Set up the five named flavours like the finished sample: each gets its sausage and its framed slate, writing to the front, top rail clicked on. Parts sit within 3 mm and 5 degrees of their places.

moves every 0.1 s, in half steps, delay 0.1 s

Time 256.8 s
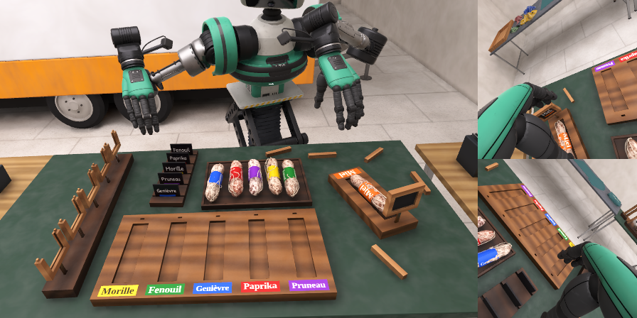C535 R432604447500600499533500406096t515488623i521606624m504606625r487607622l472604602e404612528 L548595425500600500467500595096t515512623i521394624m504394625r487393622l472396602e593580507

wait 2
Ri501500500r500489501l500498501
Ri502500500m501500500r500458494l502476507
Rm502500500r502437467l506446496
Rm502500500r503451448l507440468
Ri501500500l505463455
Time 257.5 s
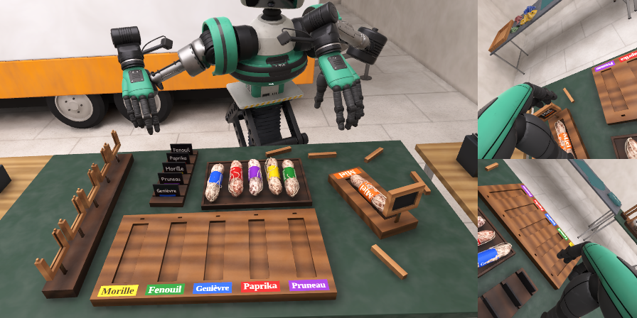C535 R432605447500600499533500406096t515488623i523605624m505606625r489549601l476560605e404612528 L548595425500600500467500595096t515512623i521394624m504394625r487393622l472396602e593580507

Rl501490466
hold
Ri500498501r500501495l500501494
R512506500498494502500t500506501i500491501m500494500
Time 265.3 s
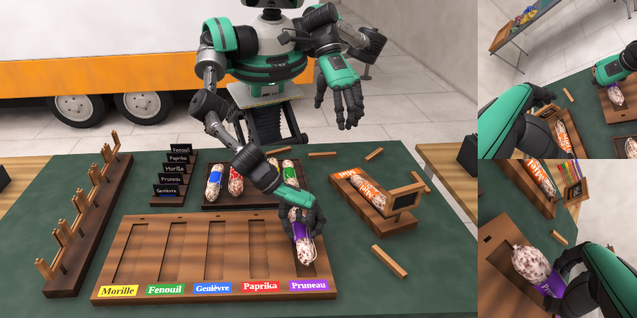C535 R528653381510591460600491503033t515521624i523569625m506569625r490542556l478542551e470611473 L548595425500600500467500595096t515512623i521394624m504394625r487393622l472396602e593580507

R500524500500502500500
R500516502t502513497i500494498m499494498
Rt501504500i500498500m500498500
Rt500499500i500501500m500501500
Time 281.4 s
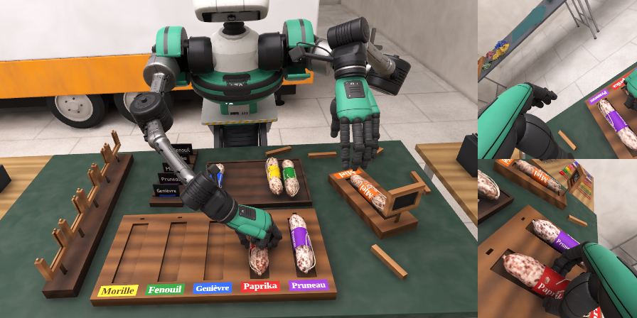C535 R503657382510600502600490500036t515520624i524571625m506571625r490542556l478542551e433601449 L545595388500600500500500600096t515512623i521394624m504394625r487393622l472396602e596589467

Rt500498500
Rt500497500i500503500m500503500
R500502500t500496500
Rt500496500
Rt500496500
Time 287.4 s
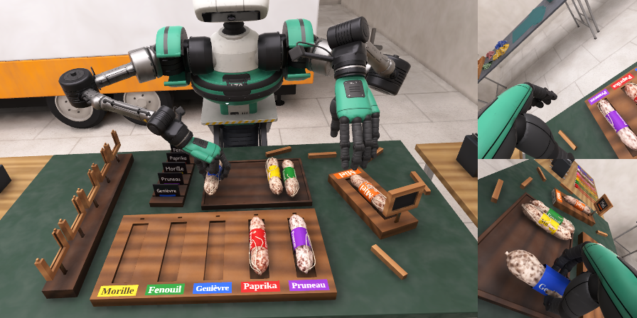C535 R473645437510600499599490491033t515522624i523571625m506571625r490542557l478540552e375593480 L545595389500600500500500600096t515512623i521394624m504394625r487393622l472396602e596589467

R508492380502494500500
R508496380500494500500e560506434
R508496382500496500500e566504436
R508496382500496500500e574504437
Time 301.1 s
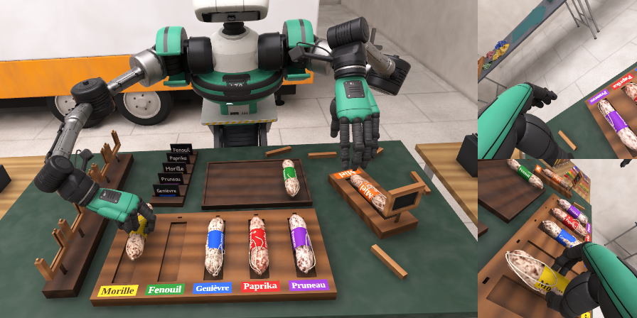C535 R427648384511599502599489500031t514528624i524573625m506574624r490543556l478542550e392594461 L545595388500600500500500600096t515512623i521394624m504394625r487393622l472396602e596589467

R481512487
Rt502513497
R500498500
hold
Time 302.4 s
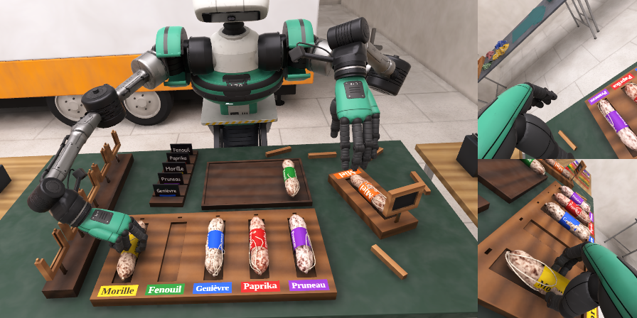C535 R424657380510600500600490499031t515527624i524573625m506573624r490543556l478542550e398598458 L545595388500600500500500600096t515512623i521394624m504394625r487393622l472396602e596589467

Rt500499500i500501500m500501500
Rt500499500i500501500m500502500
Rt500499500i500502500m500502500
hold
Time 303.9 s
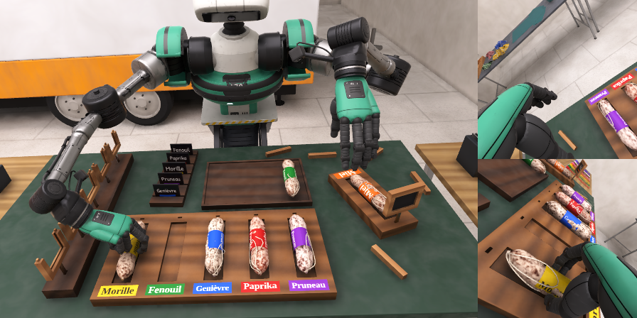C535 R424658381510600501600490499037t514523624i524575625m506575624r490543556l478542550e398598458 L545595388500600500500500600096t515512623i521394624m504394625r487393622l472396602e596589467

hold
Rt500499500i500495500m500502500
Rt501505499i500499500m500499499
Rt501512497i499496499m500495498r500500498l500501498
Rt502518495i499493498m500492498r500500497l501500497
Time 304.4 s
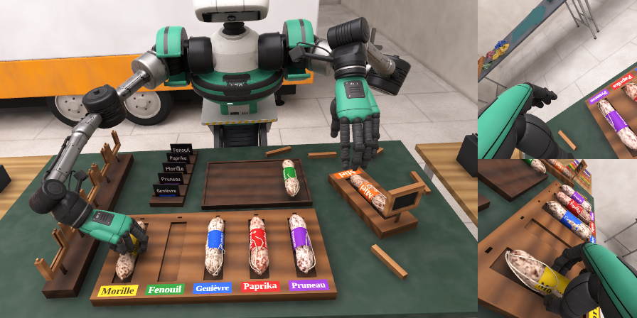C535 R424658381510600501600490499034t515524624i524573626m506574625r490540566l479539559e398598458 L545595388500600500500500600096t515512623i521394624m504394625r487393622l472396602e596589467

Rt501516496r500500497l501500497
Ri499492498m499492498r500500497l501500498
Rr500500497l500500498
Ri499492499r500500497l500500498
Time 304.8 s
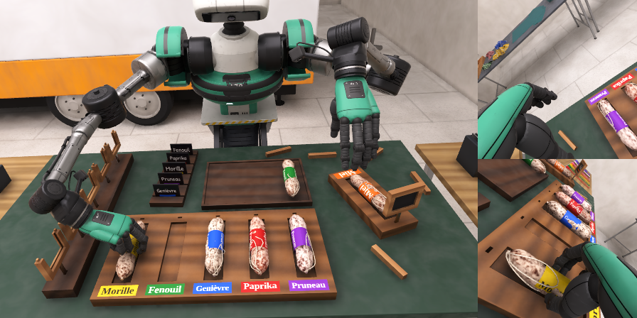C535 R424658381510600501600490499032t515525624i523572625m506573625r490540561l479539555e398598458 L545595388500600500500500600096t515512623i521394624m504394625r487393622l472396602e596589467

Rr500500497l500500498
R500498500
R500496502r500501498l500501498
R500494504
R498498504
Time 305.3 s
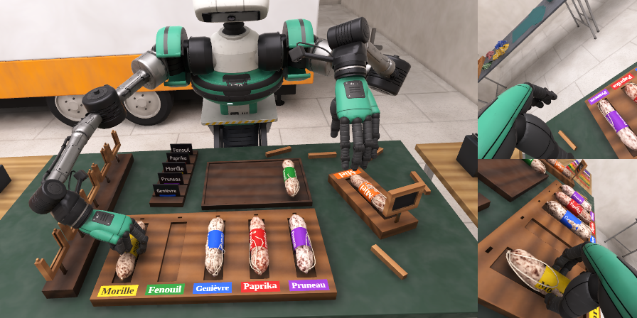C535 R424658381510600501600490499032t515525624i523572625m506573625r491541558l479540553e398598459 L545595388500600500500500600096t515512623i521394624m504394625r487393622l472396602e596589467

R498502504t501512498i500494499m500495499r500501499
Rt500504500i500498500m500498500r499500500
Rt500499500i500501500m500501500r500500501
R500500500500498500500i500501500m500501500
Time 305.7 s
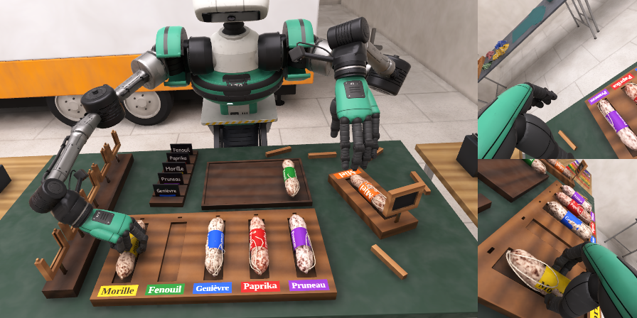C535 R424658381510600500600490499034t514524624i524573626m506573625r490541557l479540552e397598459 L545595388500600500500500600096t515512623i521394624m504394625r487393622l472396602e596589467

Rt500499500i500501500m500501500
hold
Rt500498500i500502500m500502500
Rt500497500
hold
Rm500499500
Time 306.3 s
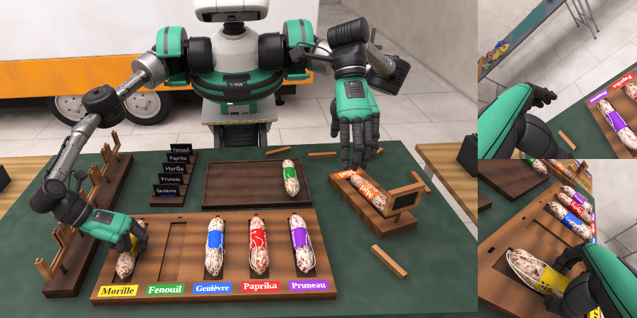C535 R424658381510600501600490500039t515521624i524576626m506575625r491541558l479540552e398598459 L545595388500600500500500600096t515512623i521394624m504394625r487393622l472396602e596589467

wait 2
R500476502t500496500i500501500m500501500
R504450504
R525428517t500497500i500501500r500500502l500499502e459468522
R549428532m500501500l500499504
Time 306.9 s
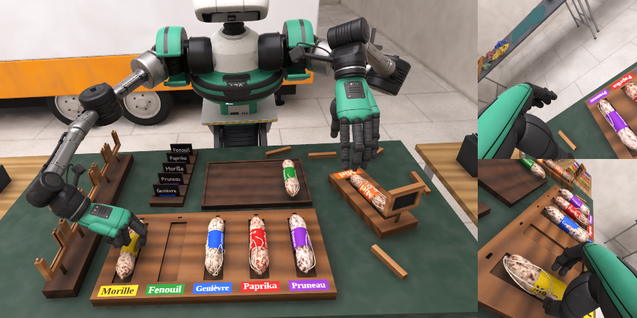C535 R426650382510600500600490500044t514518624i524577626m506576625r491541559l479540553e394595460 L545595388500600500500500600096t515512623i521394624m504394625r487393622l472396602e596589467

R570438547l500499503
R582450553t501499500m500501500r499500502
R590468557l500500502
R594486559r500500502
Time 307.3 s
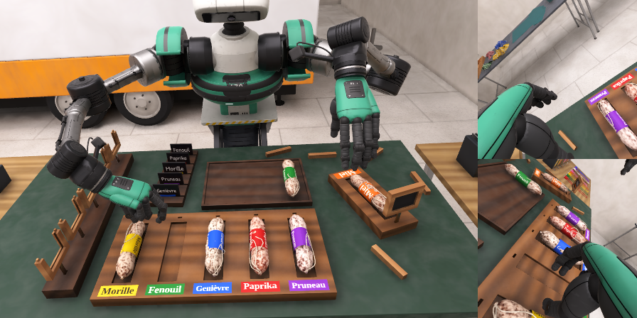C535 R441639392510600500600490500045t515517624i524577626m506577625r490541561l478539556e385592467 L545595389500600500500500600096t515512623i521394624m504394625r487393622l472396602e596589467

R596498561500500500500r500500502e486494513
R596500561r500500502l501500502
R596498561r500500502
R594502561r500500502l500500502
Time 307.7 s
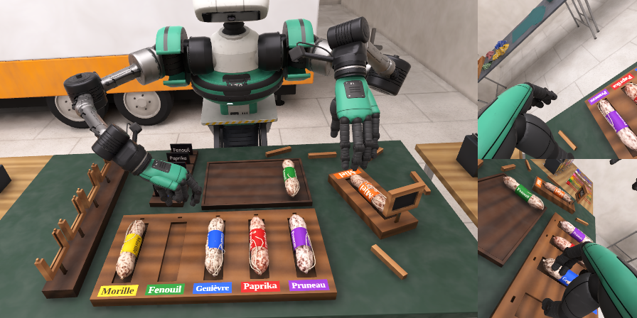C535 R461638404509600500600491500045t515517624i524577626m506577625r490541564l479539558e383591469 L545595389500600500500500600096t515512623i521394624m504394625r487393622l472396602e596589467

R594502561l500500501
R594502559r500499501e515496485
R596502559500500500500r500499501e521490479
R596500558e527488475
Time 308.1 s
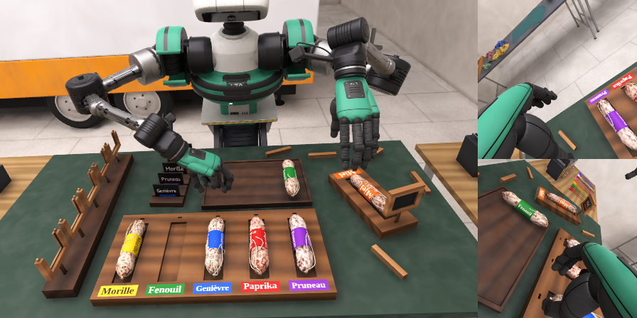C535 R480639416510600500600490500045t515517624i524577626m506577625r490540566l479539559e386591466 L545595388500600500500500600096t515512623i521394624m504394625r487393622l472396602e596589467

R596500561
R596500559
R594500559498500500500
R594502559e553488464
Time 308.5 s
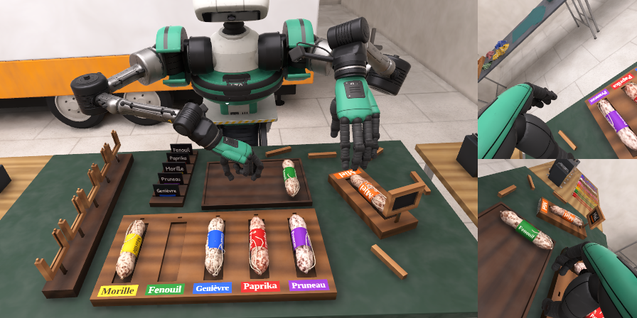C535 R499639429509600501600491500045t515517624i524577626m506577625r490540566l479539559e394589460 L545595388500600500500500600096t515512623i521394624m504394625r487393622l472396602e596589467

R596504559e559486464
R596512558e567490464
R594520559e571496467
R588526555498500500500
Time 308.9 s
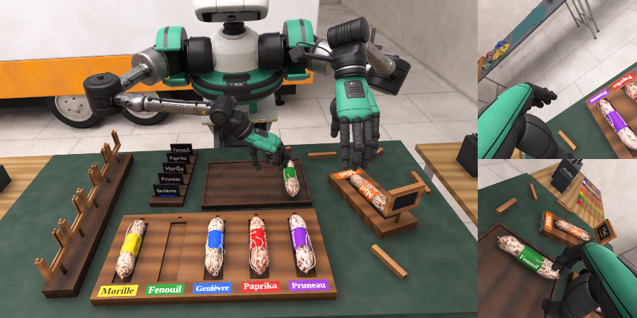C535 R518641441509600501600491500045t515517624i524577626m506577625r490540566l479539559e407587453 L545595388500600500500500600096t515512623i521394624m504394625r487393622l472396602e596589467

R576528547
R557526536
R531516519
R510506508
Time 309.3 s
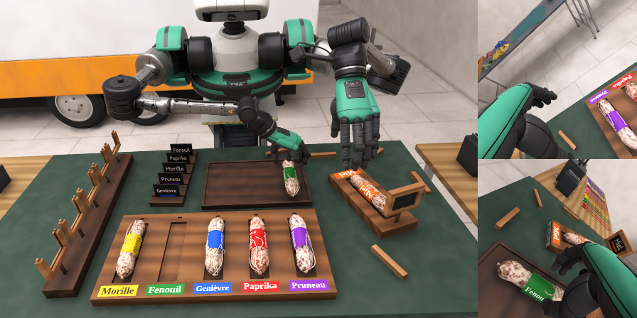C535 R530645449509600500600491501045t515517624i524577626m506577625r490540566l479539559e418589449 L546595388500600500500500600096t515512623i521394624m504394625r487393622l472396602e596589467

hold
hold
hold
R502516498t500502500i500498500m500499500
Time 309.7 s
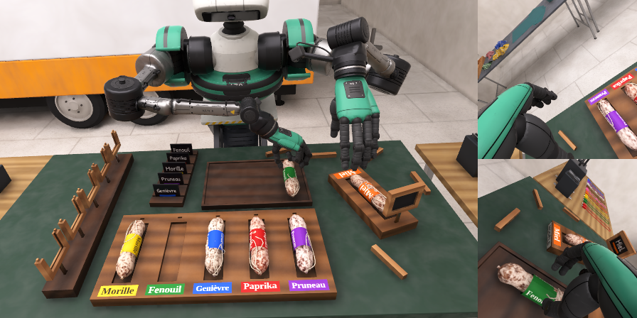C535 R530646449510600500600490501045t515517624i524577626m506577625r490540566l479539559e418589449 L545595389500600500500500600096t515512623i521394624m504394625r487393622l472396602e596589467

R504534498t500507499i500496499m500497499r500501499l500500499
R502546498t500502500i500498500m500499500r500501500l501500500
R500542500498502498500t500499500i500501500e504516500
R500538500r500500501l500500501e502512500
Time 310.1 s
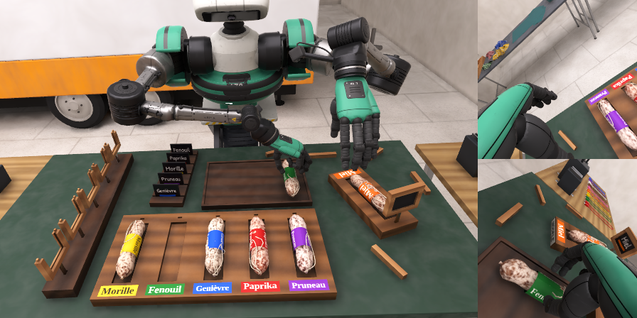C535 R531653448510600500600490500040t515520624i524575625m506576625r490541566l479539559e419593449 L545595388500600500500500600096t515512623i521394624m504394625r487393622l472396602e596589467

R500530500500500500500
R500518500
hold
hold
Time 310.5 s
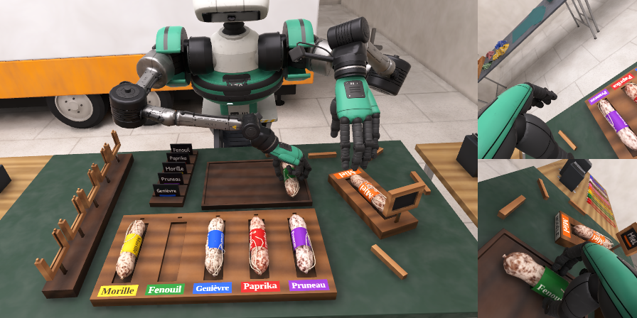C535 R531658449510600500600490500043t515518624i524576625m506576625r490541566l478539560e419594449 L545595388500600500500500600096t515512623i521394624m504394625r487393622l472396602e596589467

Rt500502500i500497500m500498500
R500500500t500504500i500495500m500495500
Ri500495500
Rt500499500i500495500m500495500
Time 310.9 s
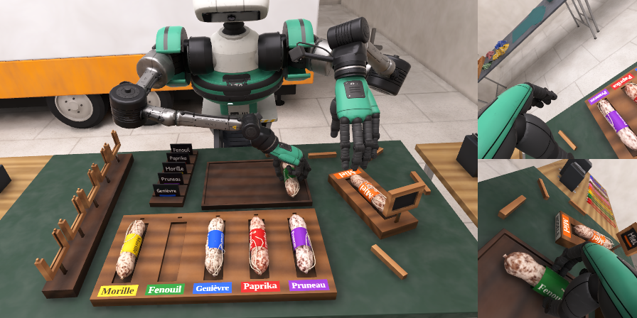C535 R531658449510600500600490500036t515521624i524571625m506572625r490541566l478539560e419594449 L545595388500600500500500600096t515512623i521394624m504394625r487393622l472396602e596589467

R500500500i500495500m500495500
Rt500500501i500499500m501500500
Rt500508499i500498499m500499499r500500499l500500499
Rt501515497i499496498m500496498r500500497l501500497
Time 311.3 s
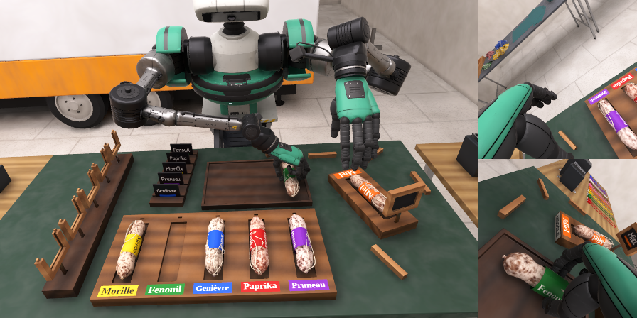C535 R531658449510600500600490500035t515520624i524569625m506570625r490541566l478539560e419594449 L545595388500600500500500600096t515512623i521394624m504394625r487393622l472396602e596589467

Rt501518496i499492498m500493498
Rt501516497r500500497l501501497
Rt501516497i499490498m500492498r500500497l501500497
Ri499491498r500500497l500500498
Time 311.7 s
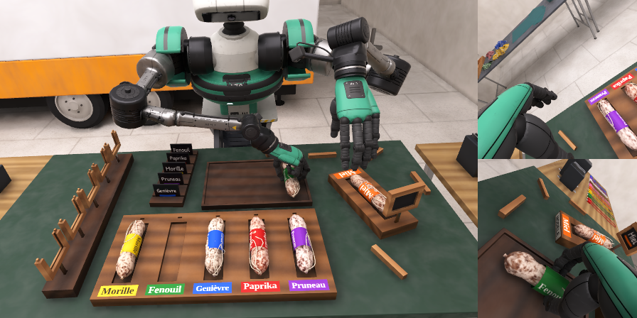C535 R531658449510600500600490500032t515522624i524569625m507569625r490540562l479540556e419594449 L545595388500600500500500600096t515512623i521394624m504394625r487393622l472396602e596589467

Rr500500497l500500498
hold
R500484500r500501497l500501498
R500460500
R488442490
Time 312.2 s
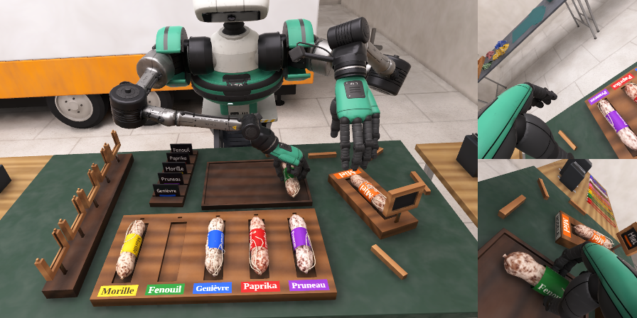C535 R531656448510600500600490500032t515522624i524569625m507569625r490541558l479540553e419593449 L545595388500600500500500600096t515512623i521394624m504394625r487393622l472396602e596589467

R461440471r499501498l500501498
R436450450
R420464437502500500500
R415474431e433496526
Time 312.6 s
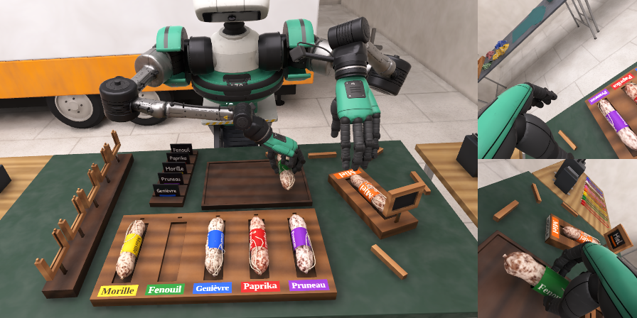C535 R523646441510600500600490500032t515522624i524569625m507569625r490542556l478541551e409589452 L546595389500600500500500600096t515512623i521394624m504394625r487393622l472396602e596589467

R413478429502500500500e441498526
R413476429e447500526
R413478431502500500500e455504526
R413476429e463502523
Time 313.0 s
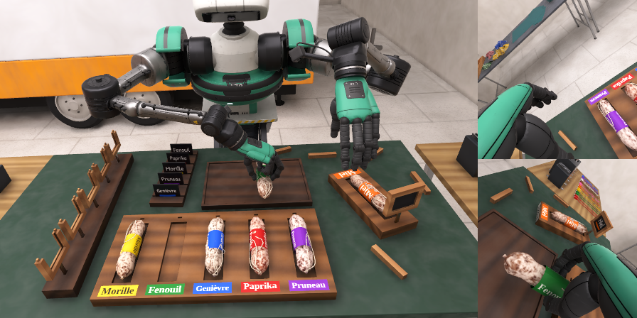C535 R505642427510599500599490500032t515522624i524569625m507569625r490542556l478541551e398590457 L545596388500600500500500600096t515512623i521394624m504394625r487393622l472396602e596589467

R413476429e471500519
R411482431e477504515
R413484429e480502513
R413492427502500500500e490504508
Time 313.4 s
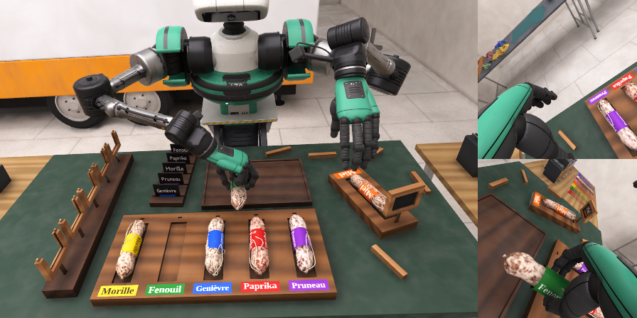C535 R487638412510599500599490499032t515522624i524569625m507569625r490542556l478541551e392590461 L545595388500600500500500600096t515512623i521394624m504394625r487393622l472396602e596589467

R413500427e496506504
R413510429e502508500
R413522431e508514496
R415528431e518512487
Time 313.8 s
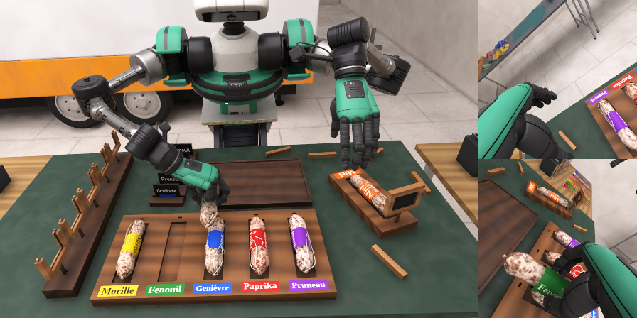C535 R470639397510599501599490499032t515522624i524569625m507569625r490542556l478541551e392592461 L545596389500600500500500600096t515512623i521394624m504394625r487393622l472396602e596589467

R417538433e525514483
R428540441500500500500e531514481
R442538450
R463526467
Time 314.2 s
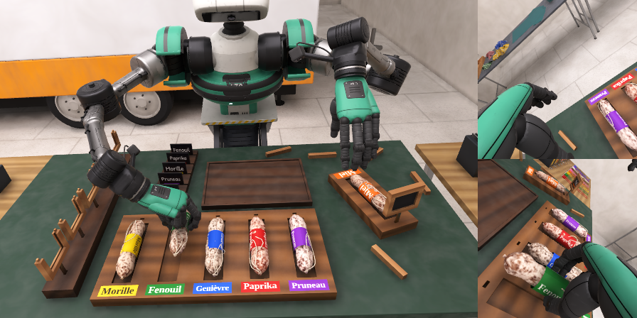C535 R454647384510599502599490499032t515522624i524569625m507569625r490542556l478541551e398595458 L545595388500600500500500600096t515512623i521394624m504394625r487393622l472396602e596589467

R483512487
R496500498
hold
hold
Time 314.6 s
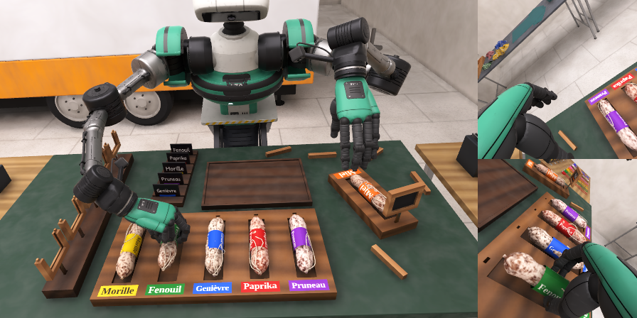C535 R451650381510599501599490499032t515522624i524569625m507569625r490542556l478541551e400596457 L545595388500600500500500600096t515512623i521394624m504394625r487393622l472396602e596589467

R498518502498500500500
R498536502498498500500
R498540504498498500500
R500526500t501513497i499494499m499494498r500501500
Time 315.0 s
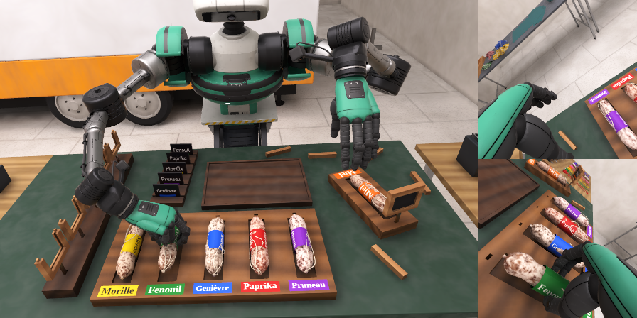C535 R450655382510600501600490500032t515522624i524569625m507569625r490542556l478541551e400599457 L545595388500600500500500600096t515512623i521394624m504394625r487393622l472396602e596589467

R500512500t500504500i500498500m500498500
Rt500499500i500501500m500501500r500499500
Rt500499500i500501500r500499500
R500500502t500498500i500502500m500502500
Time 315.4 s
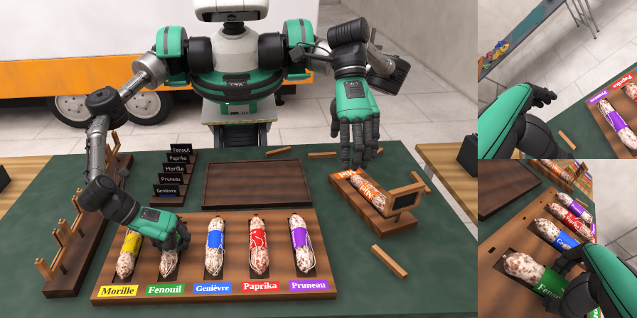C535 R450657382510600500600490500035t515520625i524570625m507570625r490542556l478541551e400599457 L545595388500600500500500600096t515512623i521394624m504394625r487393622l472396602e596589467

Rm500502500
hold
Rt500498500
Rt500497500i500502500m500502500
Rt500496500
Rt501496500
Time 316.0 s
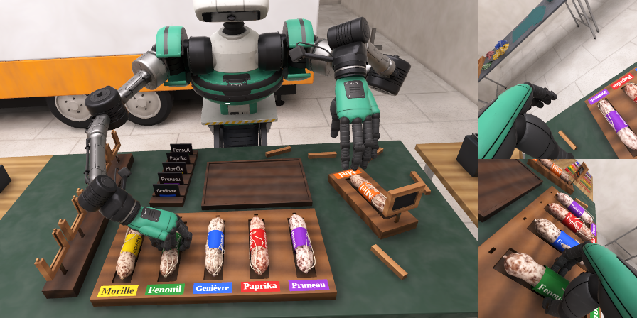C535 R451657382510600500600490500041t515517624i524573625m507574625r490541556l478541551e400599457 L545595388500600500500500600096t515512623i521394624m504394625r487393622l472396602e596589467

hold
Rt501497500
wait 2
Rt499505500i500495500m500495500r500499510l501498509
hold
Rt499506500i500494500m500495500
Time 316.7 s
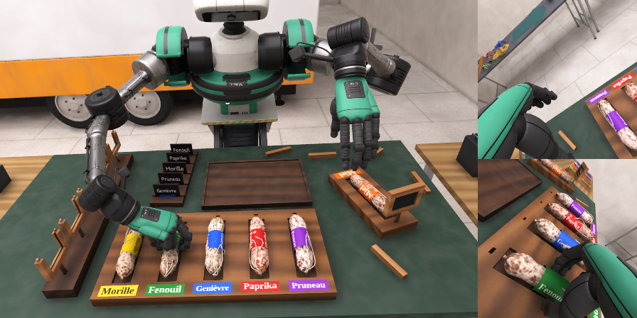C535 R450657382510600500600490500039t515517624i524571626m507572625r490540562l479539556e400599457 L545595388500600500500500600096t515512623i521394624m504394625r487393622l472396602e596589467

Rt500505500i500500499m500495500l500500502
Rt500502500i500498500m500498500
Rt501509498i499495499m499496498r500500498l500500499
Rt501516497i499491498m499493497r500500497l500500497
Rt501518496i499491498m499492497r500500497l501500497
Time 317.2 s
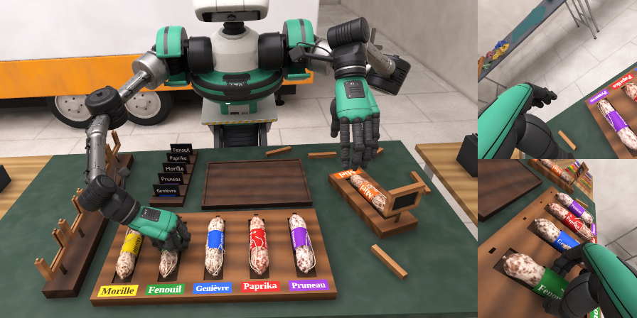C535 R450658382510600500600490500033t515520624i524568625m506569625r490540565l479539559e400599457 L545595388500600500500500600096t515512623i521394624m504394625r487393622l472396602e596589467

Ri499491498m500491497r500500497
Ri499491498r500500497l501501498
Rr500500497l500500498
Rr500500497l500500498
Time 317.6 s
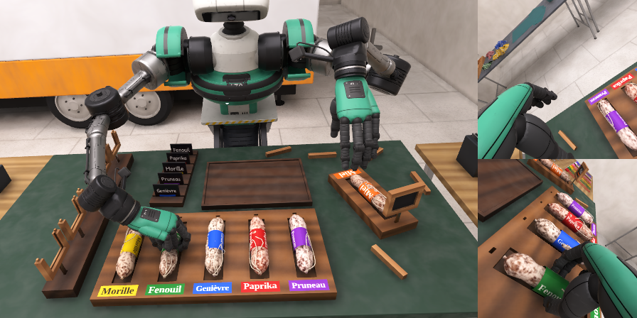C535 R450658382510600500600490500032t515521624i524568625m506568625r490540561l479540555e400599457 L545595388500600500500500600096t515512623i521394624m504394625r487393622l472396602e596589467

Rt501518496r500501497l500500498
hold
R502496500r500501498l500501498
R504494500
R504496498
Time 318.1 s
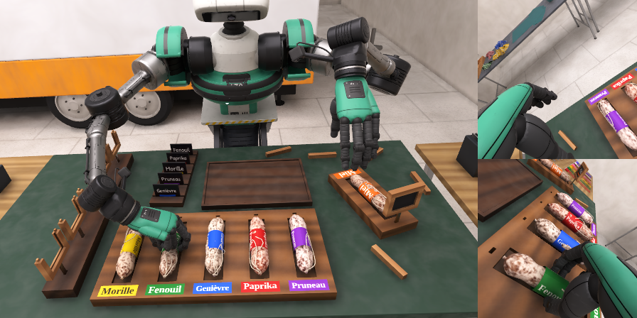C535 R451657382510600500600490500032t515521624i524568625m507568625r490541558l479540552e400599457 L545595388500600500500500600096t515512623i521394624m504394625r487393622l472396602e596589467

R504500498500502500500t501514497i499493498m500494498r500501499
R502502500t500505499i500498499m500498499r500501500
Rt500499500i500501500m500501500r500500501
Rt500499500i500501500m500501500
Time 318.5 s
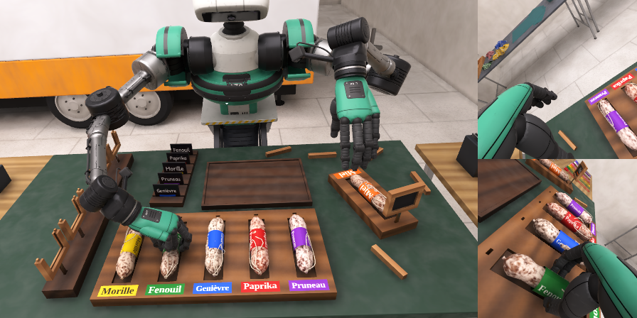C535 R451658381510600500600490499034t514520624i524569625m507569625r490542557l478541552e400599457 L545595388500600500500500600096t515512623i521394624m504394625r487393622l472396602e596589467

Rt500498500i500502500m500502500r500499500
Rt500498500i500502500m500502500
hold
hold
Rt500497500i500502500m500502500
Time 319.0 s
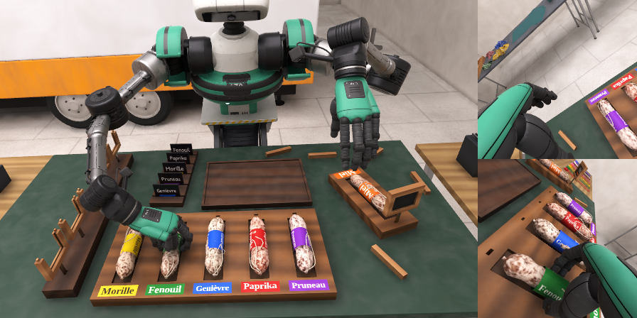C535 R451657382510600500600490499040t514517624i524571625m507572625r490541557l478541552e400599457 L545595388500600500500500600096t515512623i521394624m504394625r487393622l472396602e596589467

Rt501496500
Ri500502500
Rt501497500
Rt500498500
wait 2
R500478500t500498500i500504500m500504500r500500502l500500503
R500454502r500499506l500499503
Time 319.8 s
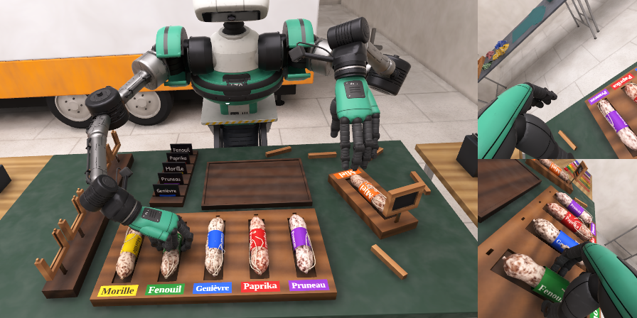C535 R451657382510600500600490499045t515514624i524574625m507574625r490541557l478541552e400599457 L545595388500600500500500600096t515512623i521394624m504394625r487393622l472396602e596589467

R500426502t500501500e486466501
R500416502t500503500r500500504l501498503e488460500
R500420500t500504500r500500502e492462498
R500438502r500500502l501499502
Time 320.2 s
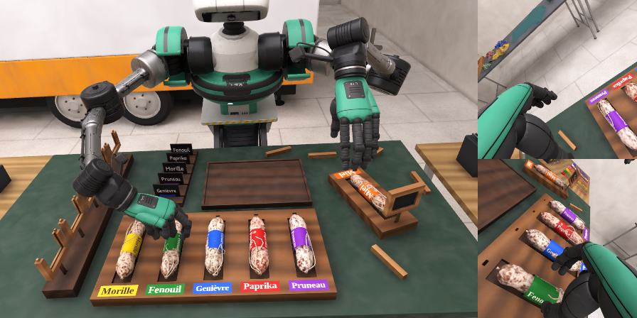C535 R451643382510600500600490499048t515514624i524577625m507577625r491540564l479539556e398592457 L545595388500600500500500600096t515512623i521394624m504394625r487393622l472396602e596589467

R500464502r500500502l500500502
R500484500
hold
Rl500501501
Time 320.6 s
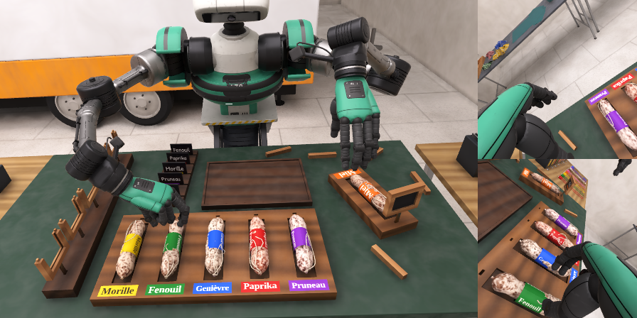C535 R451637382510600500600490499046t515516624i524577625m507577625r491540566l479538559e397590457 L545595388500600500500500600096t515512623i521394624m504394625r487393622l472396602e596589467

hold
Rt500499500i500501500
Rt500493502i499508502m499505501r499499505l500500501
Rt500483501i498515501m499514501r499501525l501498515
Rt500477499i498523499m498523500r496527550l499509538
Rt500480497i498520497m498523499r497558548l493542546
